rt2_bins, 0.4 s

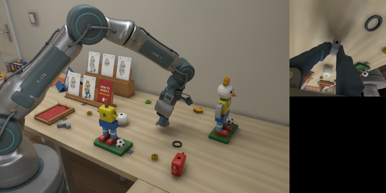R 591 61 807, -25 16 -95, -64 -77 3, 19. Camera 258 -709 1329, 29 86 -43, 94 -33 -3

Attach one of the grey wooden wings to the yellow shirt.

0 123 127 143 115 122 71 226
